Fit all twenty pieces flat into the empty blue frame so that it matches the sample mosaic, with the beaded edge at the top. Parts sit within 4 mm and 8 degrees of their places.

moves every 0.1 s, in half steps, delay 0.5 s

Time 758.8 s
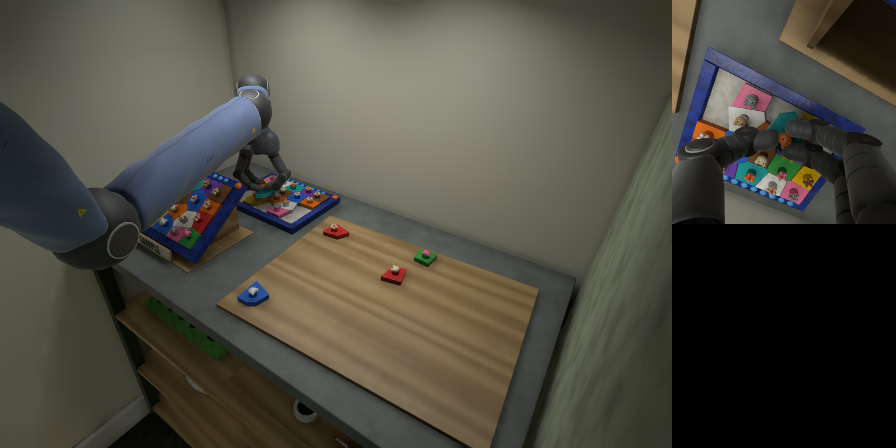C532 R447625496501600499400501499004t500483658i515511660m485509660e412574375

R497506503
R498514499502500499500
R499514496
R498508499
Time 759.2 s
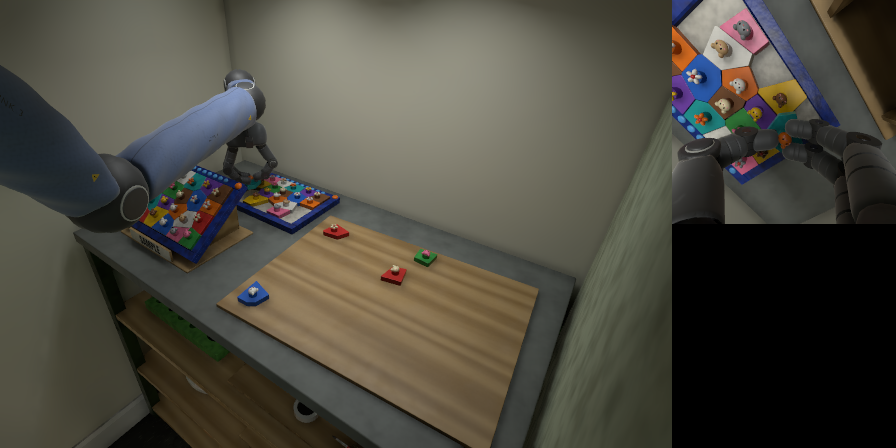C532 R440626505500600499404500470004t500483658i515511660m485509660e413569382

R498502499
hold
hold
hold
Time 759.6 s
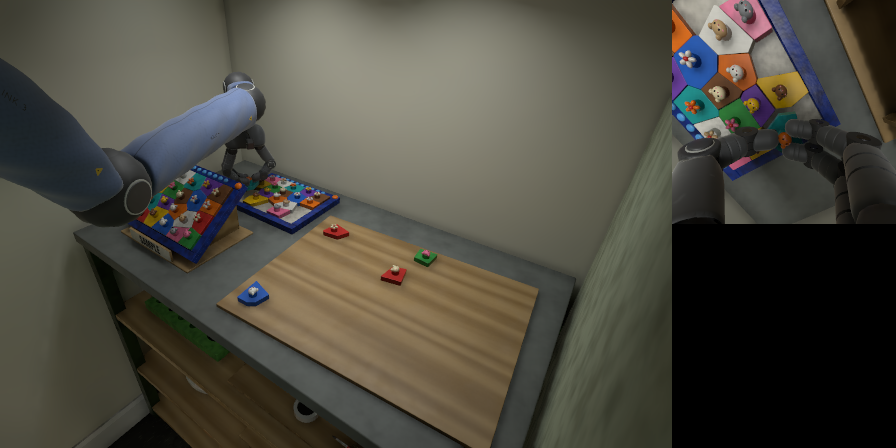C532 R440629506500600500405500468004t500483658i515511660m485509660e414569382

hold
hold
hold
R498498501
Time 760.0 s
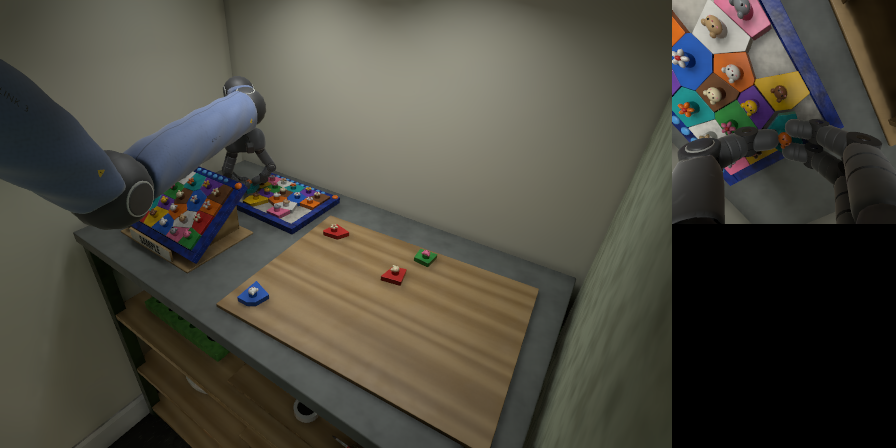C532 R440630506500600500405500468004t500483658i515511660m485509660e414569382

R500500500501500502500
R500502500
R499504498
R498506499
R498506499
R501504498
R504504499
R504504499
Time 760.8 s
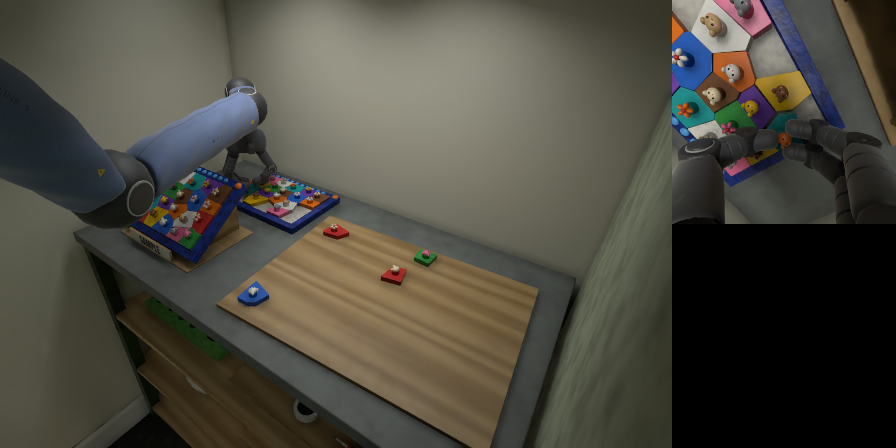C532 R440631506499600500405499468004t500483658i515511660m485509660e415569382

hold
R499500498
R498500499
hold
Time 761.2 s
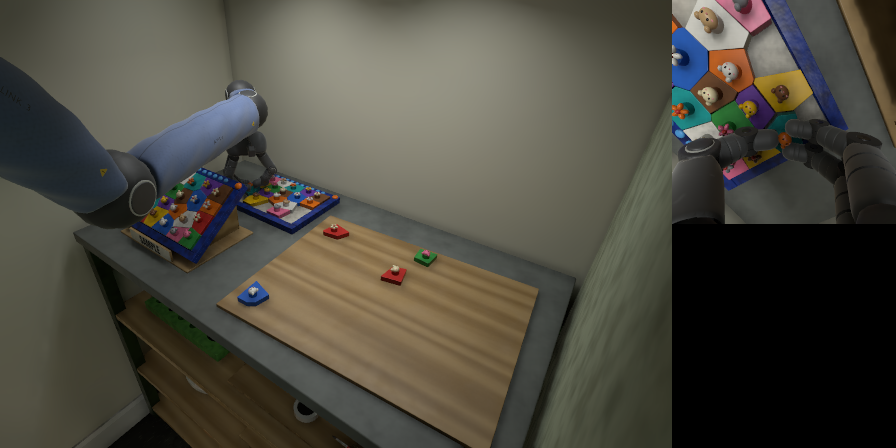C532 R440633506499600500405499468004t500483658i515511660m485509660e416569382

hold
hold
hold
hold
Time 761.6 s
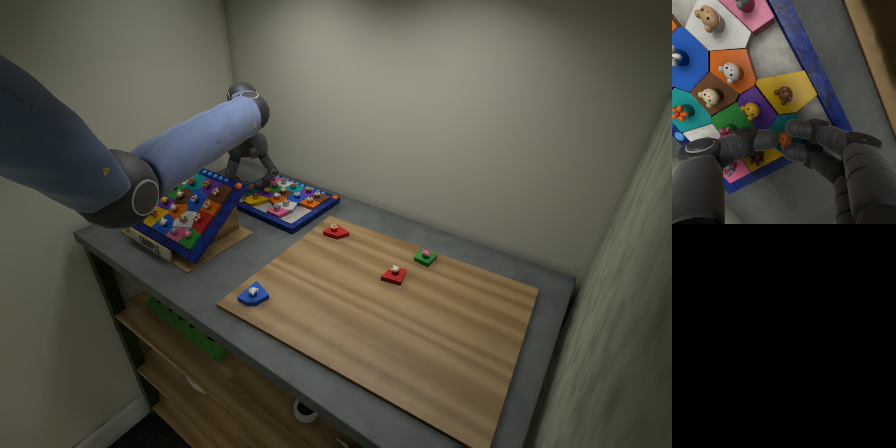C532 R441634506499600500405499468004t500483658i515511660m485509660e417569382

Rt500501500i500498500
R498494499t500499500i500499500m500499500
Rt500498500i500502500m500502500
Rt500497500i500503500m500503500
Rt500497500i500504500m500505500
hold
Rt500501500i500504500m500506500
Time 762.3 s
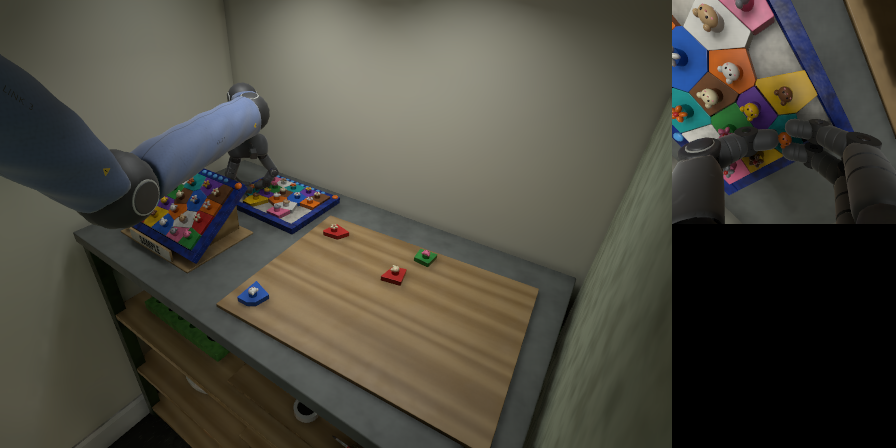C532 R441634506499600500405499468005t500482658i515511660m485509660e417569382

hold
Rt500502500
hold
R498490499
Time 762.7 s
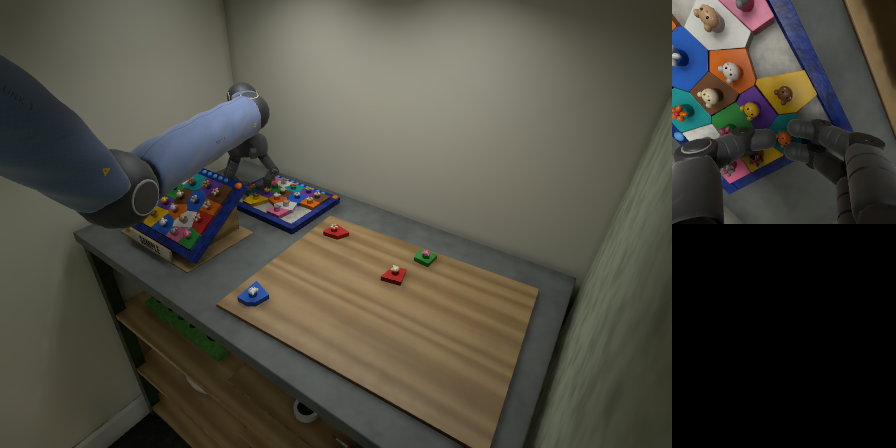C532 R441634506499600500405499468012t500479658i515514660m485513660e416569382

R498484499
R501474496
R504466493
R513464488
R529470477499496498500
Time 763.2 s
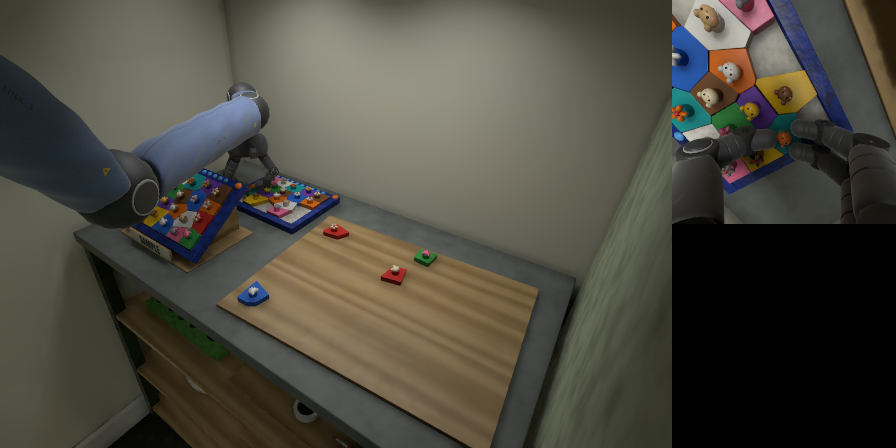C532 R441633506499600500405499468014t500481658i515517660m485517660e416569382

R548480465499494498500
R569488451498492501500
R586494438498490501500
R598498428500488500500
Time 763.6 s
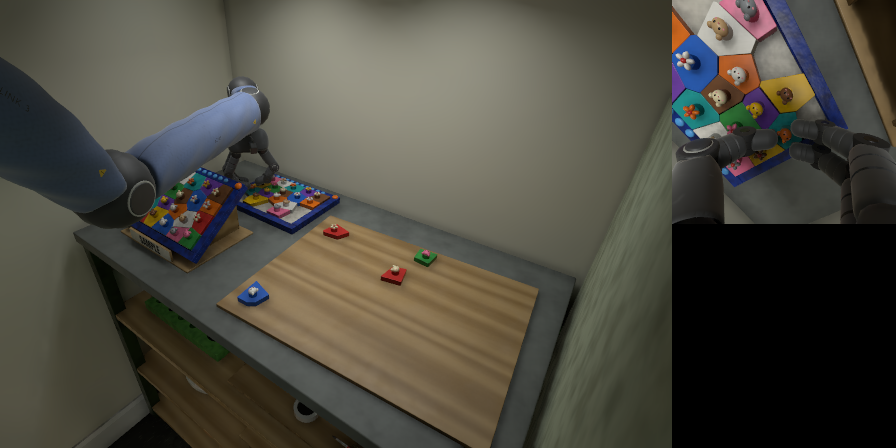C532 R442628505499600501405499468014t500481658i515517660m485517660e414569382

R605498426499488498500
R609496424498488499500
R609496424498488499500
R609496423499488498500
